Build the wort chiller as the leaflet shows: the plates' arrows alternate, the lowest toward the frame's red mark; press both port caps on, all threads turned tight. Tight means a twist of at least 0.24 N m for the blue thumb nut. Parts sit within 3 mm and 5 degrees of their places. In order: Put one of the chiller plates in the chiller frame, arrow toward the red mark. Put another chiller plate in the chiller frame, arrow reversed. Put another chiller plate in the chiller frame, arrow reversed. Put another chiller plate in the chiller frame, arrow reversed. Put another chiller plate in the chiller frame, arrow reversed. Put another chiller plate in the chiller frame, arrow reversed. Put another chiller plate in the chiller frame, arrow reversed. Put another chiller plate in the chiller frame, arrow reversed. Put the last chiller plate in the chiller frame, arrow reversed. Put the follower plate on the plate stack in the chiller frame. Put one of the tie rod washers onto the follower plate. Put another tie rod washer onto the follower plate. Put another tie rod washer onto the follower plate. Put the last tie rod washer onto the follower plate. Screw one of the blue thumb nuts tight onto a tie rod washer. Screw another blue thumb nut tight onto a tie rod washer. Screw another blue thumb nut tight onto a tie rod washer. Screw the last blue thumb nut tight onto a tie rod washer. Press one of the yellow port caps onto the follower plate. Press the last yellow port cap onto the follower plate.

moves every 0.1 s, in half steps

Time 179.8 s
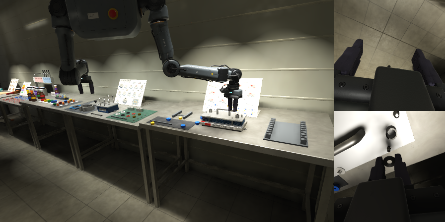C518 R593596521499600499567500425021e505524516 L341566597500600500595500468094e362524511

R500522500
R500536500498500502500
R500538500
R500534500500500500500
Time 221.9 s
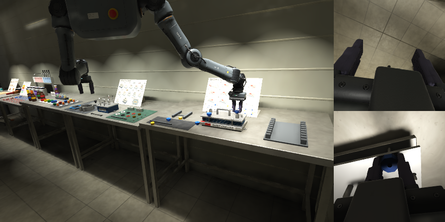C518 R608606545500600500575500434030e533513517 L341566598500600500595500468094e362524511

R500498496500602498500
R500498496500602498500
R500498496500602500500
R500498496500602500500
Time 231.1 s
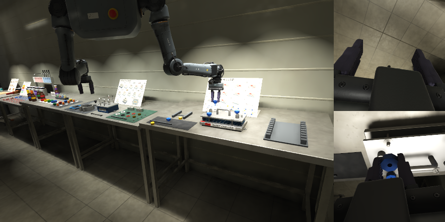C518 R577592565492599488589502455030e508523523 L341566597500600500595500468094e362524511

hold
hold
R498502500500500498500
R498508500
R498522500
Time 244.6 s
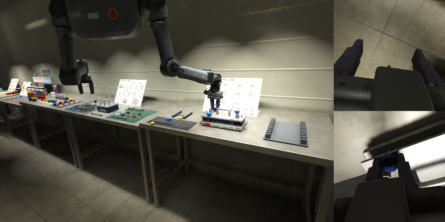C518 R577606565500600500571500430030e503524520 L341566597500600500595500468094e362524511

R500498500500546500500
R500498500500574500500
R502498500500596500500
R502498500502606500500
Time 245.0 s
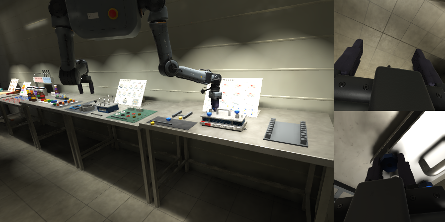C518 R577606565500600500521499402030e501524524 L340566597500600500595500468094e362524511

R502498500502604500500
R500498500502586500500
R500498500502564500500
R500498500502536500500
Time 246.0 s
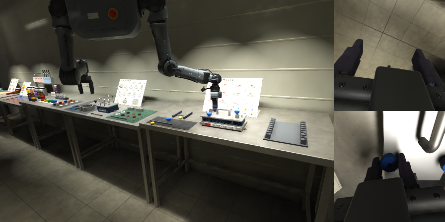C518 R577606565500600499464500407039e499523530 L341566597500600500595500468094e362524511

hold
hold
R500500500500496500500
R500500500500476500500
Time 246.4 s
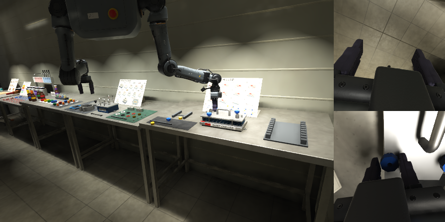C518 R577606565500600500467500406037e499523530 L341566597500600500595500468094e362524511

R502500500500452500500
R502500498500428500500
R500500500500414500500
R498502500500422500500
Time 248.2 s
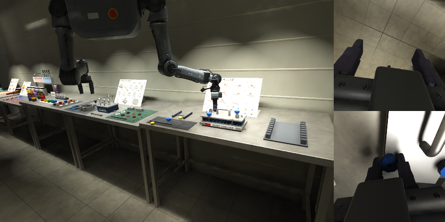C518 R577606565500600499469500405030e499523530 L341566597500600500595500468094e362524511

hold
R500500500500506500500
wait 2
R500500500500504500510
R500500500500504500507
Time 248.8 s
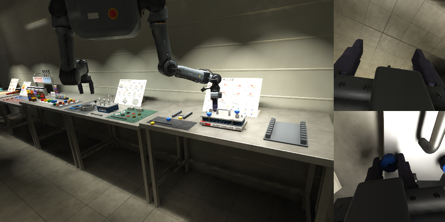C518 R577606565500600500464500407030e499523530 L341566597500600500595500468094e362524511

hold
hold
hold
hold
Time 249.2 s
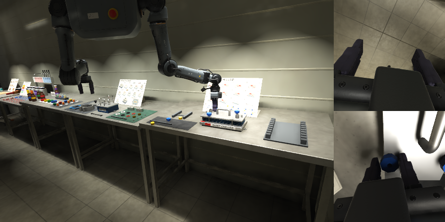C518 R577606565500600499463500407037e499523530 L341566597500600500595500468094e362524511

R500500500500496500500
R500500500500476500500
R500500500500450500500
R500500500500426500500
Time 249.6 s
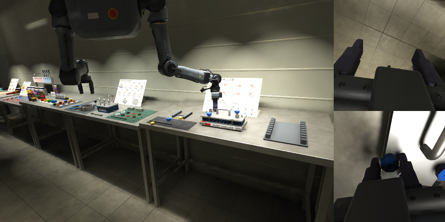C518 R577606565500600499489499401037e500524529 L341566597500600500595500468094e362524511

R500500500500414500500
R500500498500422500500
R500500500500438500463
R500500500500466500500
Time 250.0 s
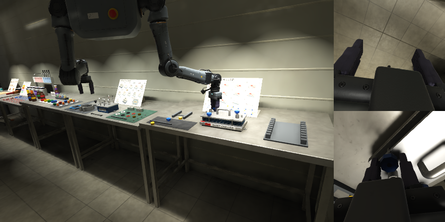C518 R577606565501600499541499409037e501524523 L341566597500600500595500468094e362524511

hold
hold
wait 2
R500500500500504500500
R500498500500524500500
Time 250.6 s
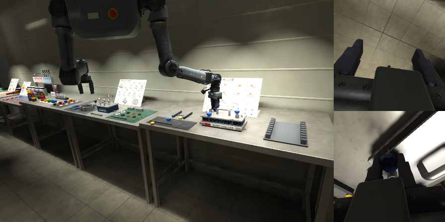C518 R577606565501600500542499409030e501524523 L341566597500600500595500468094e362524511

R500498500500550500500
R500498500502578500500
R502498500502596500500
R500498500502586500500
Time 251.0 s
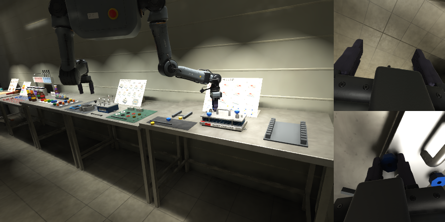C518 R577606565501600499493499400030e500524527 L340566597500600500595500468094e362524511

R500498500502566500500e496498517
R500498500502538500500
hold
hold
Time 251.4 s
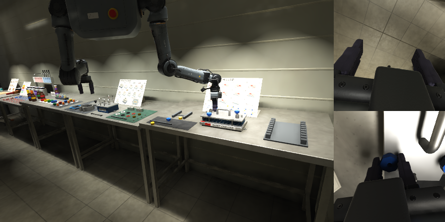C518 R577606565500600500465500406031e499523529 L341566597500600500595500468094e362524511

hold
hold
R502498498
hold
hold
R502498498500504500510
R502498498500504500509
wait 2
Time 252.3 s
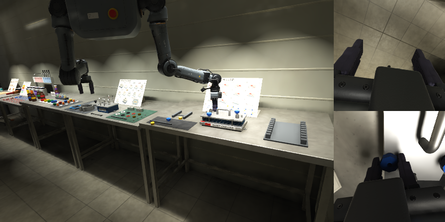C518 R577606565500600500464500407040e499523530 L341566597500600500595500468094e362524511

R500498500
hold
R498490502500500500500
R496470500500496500500
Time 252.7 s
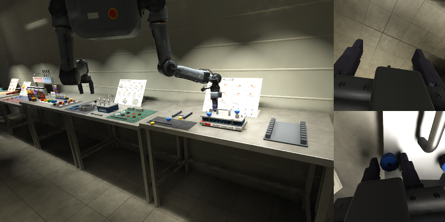C518 R577605565500600500463500407040e499523529 L341566597500600500595500468094e362524511

R486466502500484500503
R474478505500464500500
R459490509498444500500
R445496512498424500500
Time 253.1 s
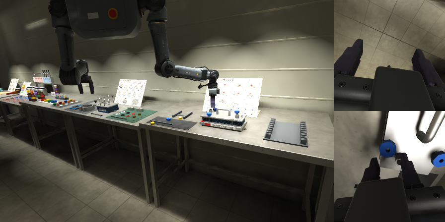C518 R572599566501600500489500401040e494524524 L341566597500600500595500468094e362524511

R437500513500412502503
R435502513500410502500
R435502513500410500500
R437500513500410500500
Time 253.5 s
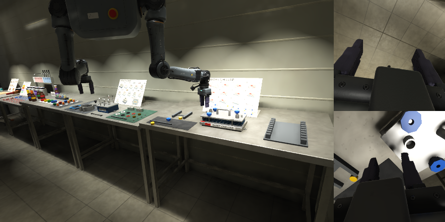C518 R557599569501600500554499416043e487525515 L341566597500600500595500468094e362524511

R435500513500408502500
R437500513500408502500
R435502513498410500500
R435502513500410500500
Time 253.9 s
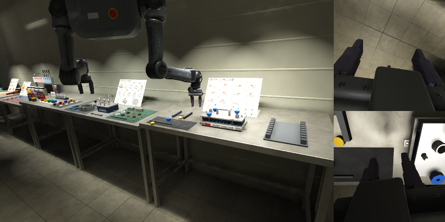C518 R545599571501600500593499463043e485524506 L341566597500600500595500468094e362524511

R435504513500410502500
R435508513500410502500
R437514513500410500500
R437518513500410500500
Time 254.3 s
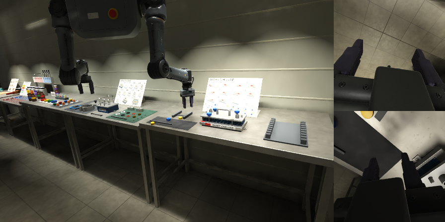C518 R530601574501600500595499532043e489522499 L341566597500600500595500468094e362524511

R437524513498410502500
R435530515498410502500
R435532515500410502500
R435534513500408502500
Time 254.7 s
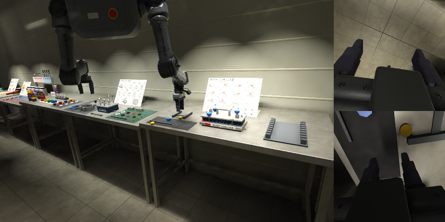C518 R514607577501600499544500590043e503521497 L341566597500600500595500468094e362524511

R435532513500408500500
R435528515500410500500
R439526513500414502500
R445522512500422502500e535496542
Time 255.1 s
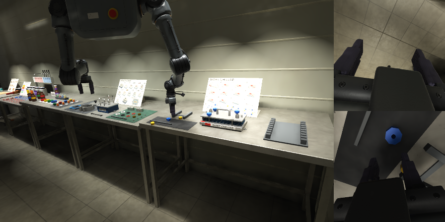C518 R500614580501600500477501597043e517519505 L341566597500600500595500468094e362524511

R457514509500436502500
R469508508500458502500
R484504504500478500500
R494502503500492500500
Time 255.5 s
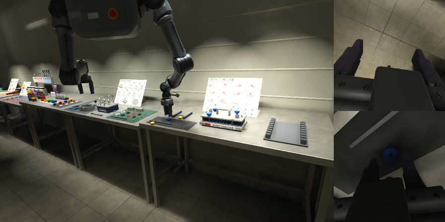C518 R493616581501600500444501583043e521519511 L341566597500600500595500468094e362524511

hold
hold
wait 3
R498500502
hold
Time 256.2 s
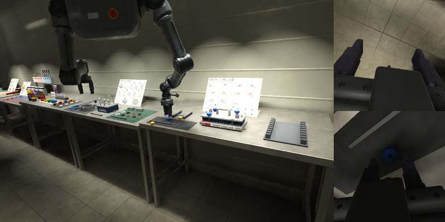C518 R493616581500600500444500583043e521519511 L341566597500600500595500468094e362524511

hold
hold
R502506500
R502512500
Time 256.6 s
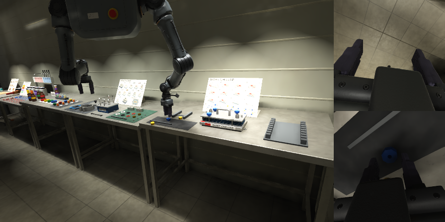C518 R493617582500600500444500583043e521519511 L341566597500600500595500468094e362524511

R502524502
R502536502
R502534500
R500524498
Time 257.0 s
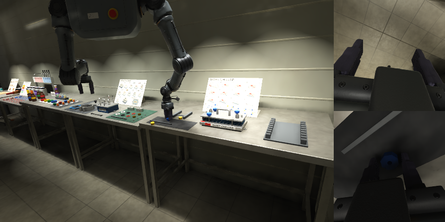C518 R493624582500600500444501583043e521519515 L341566597500600500595500468094e362524511

R500512500
hold
R500500500
R500500500500500500460
R500500500500500500460
R500500500500500500460
hold
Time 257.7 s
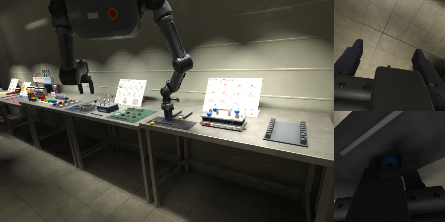C518 R493625582500600500444500583043e520519515 L341566597500600500595500468094e362524511

hold
R500500500500500500466
hold
hold
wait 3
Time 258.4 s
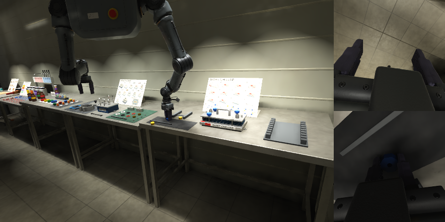C518 R493625582500600500444500583030e520519515 L341566597500600500595500468094e362524511

R502484498
R508468495
R526458483500498500500
R547450473e525486451
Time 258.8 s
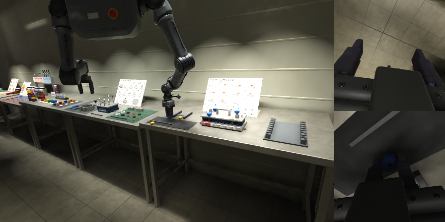C518 R497618579500600500443500582030e523518511 L340566597500600500595500468094e362524511

R574438456
R590430444
R600424439
R602424438
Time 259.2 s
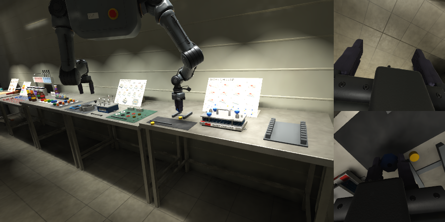C518 R514604569500600500443500582030e532511496 L341566597500600500595500468094e362524511

R604436438e548446442
R608450436498498500500e546440445
R607470434e542438447
R608486436e535442452
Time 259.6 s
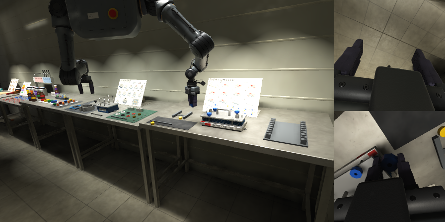C518 R540592553500600500443500582030e542498484 L341566597500600500595500468094e362524511

R606496436e528446459
R606498436500498498500e522450463
R606500436e517456470
R608500436e516462478
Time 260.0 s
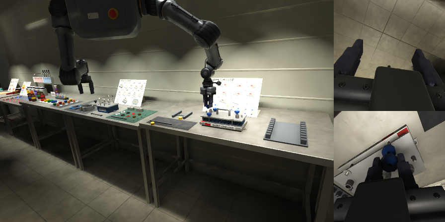C518 R561592541501600500442501581030e547487476 L341566597500600500595500468094e362524511

R606500436
R604500436
R600500441500498498500
R589500446
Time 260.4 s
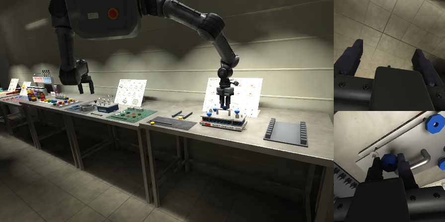C518 R586592526501600500441501581030e552480475 L341566597500600500595500468094e362524511

R564500461
R540500477
R517500490
hold
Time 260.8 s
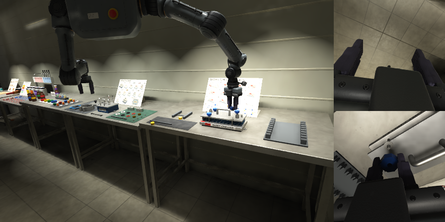C518 R594592521501600500441501581030e554478477 L341566597500600500595500468094e362524511

hold
R500500500
hold
R500502498
R500508498
R498522498
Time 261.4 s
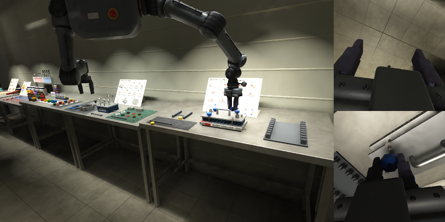C518 R594593521501600500441501581030e554478477 L341566597500600500595500468094e362524511

R498534500
R500536500
R500534500e492524515
R500526500e491520511
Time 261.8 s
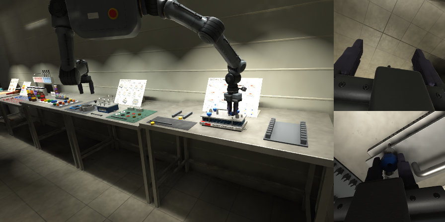C518 R593601521501600500441501581030e553483480 L341566597500600500595500468094e362524511

R500518500
R500514500
R500512500
R500510500
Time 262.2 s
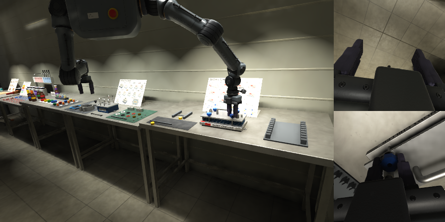C518 R593604521501600500441501581030e552485482 L341566597500600500595500468094e362524511

R500506500
R500502500
hold
hold
R500502500500524500500
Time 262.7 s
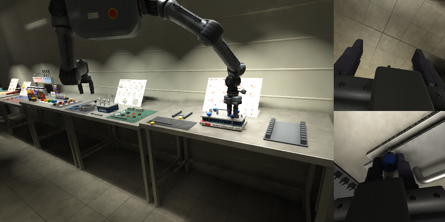C518 R593605521501600500443501582030e552486482 L341566597500600500595500468094e362524511

R500502500500542500510
R500500500500532500504
hold
R498500504
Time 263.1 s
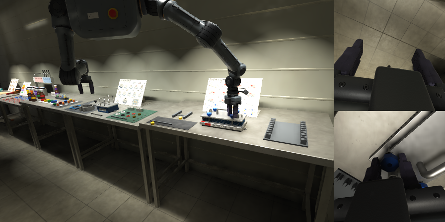C518 R593605521501600499460501591034e551488482 L341566597500600500595500468094e362524511

R493498507502500502500
R476498499
R462498488
R472500485
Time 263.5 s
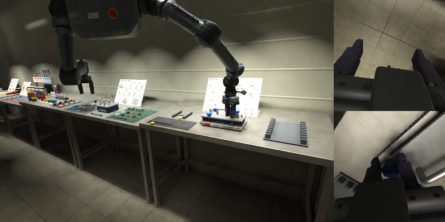C518 R588604519500600500460500591034e549487479 L341566597500600500595500468094e362524511

R503500490
R547500507
R569500524e529512561
R549498523
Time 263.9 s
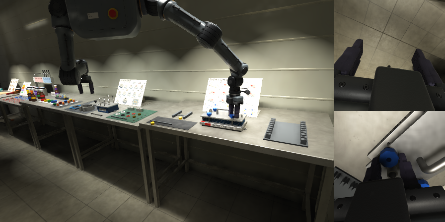C518 R596605522500600501459499591035e552488485 L340566598500600500595500468094e362524511

R506498513
R455502491
R431502474
R449502476
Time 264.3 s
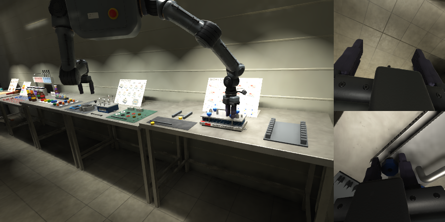C518 R588604519500600500459500591034e549487479 L341566597500600500595500468094e362524511

R496500486500502502500
R547498509
R569500526
R549498525
